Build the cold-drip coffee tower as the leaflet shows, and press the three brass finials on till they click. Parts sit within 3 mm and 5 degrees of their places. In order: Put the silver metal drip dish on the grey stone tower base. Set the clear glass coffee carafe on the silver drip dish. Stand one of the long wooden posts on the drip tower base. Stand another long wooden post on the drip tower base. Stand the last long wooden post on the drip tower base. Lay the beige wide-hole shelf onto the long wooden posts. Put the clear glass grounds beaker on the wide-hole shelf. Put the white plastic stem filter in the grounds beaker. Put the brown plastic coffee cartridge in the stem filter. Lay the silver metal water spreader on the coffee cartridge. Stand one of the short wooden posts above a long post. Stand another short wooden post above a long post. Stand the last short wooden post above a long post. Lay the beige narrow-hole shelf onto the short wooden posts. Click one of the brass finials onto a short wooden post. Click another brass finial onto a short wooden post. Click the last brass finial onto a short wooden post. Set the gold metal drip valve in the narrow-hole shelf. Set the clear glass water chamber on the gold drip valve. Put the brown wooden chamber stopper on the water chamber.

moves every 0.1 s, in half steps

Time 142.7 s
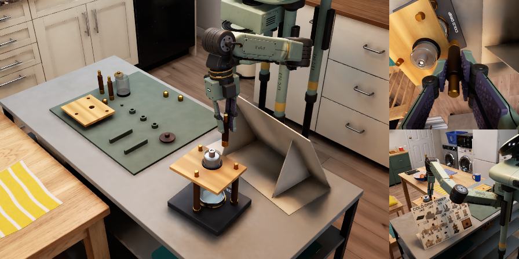C536 R522691520510598483588500548018e578665586

R538494403
R528498425
R517500448
R506500474
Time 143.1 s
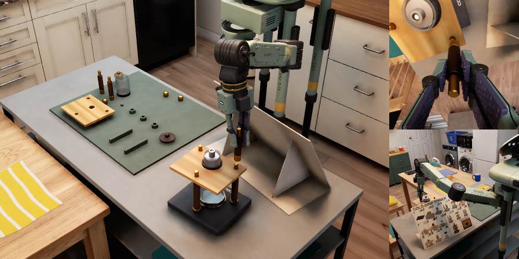C536 R529691504510598483588500548018e571666582

hold
hold
R498500499
hold
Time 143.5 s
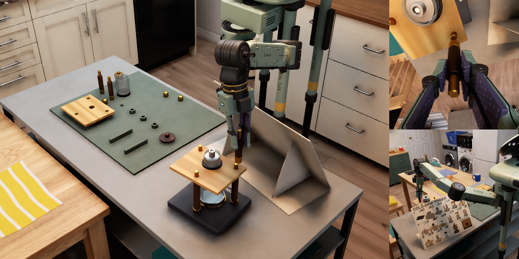C536 R529690503510598482588500548018e570665582

R495506506
R492514512497500501500
R493518510
R496518505
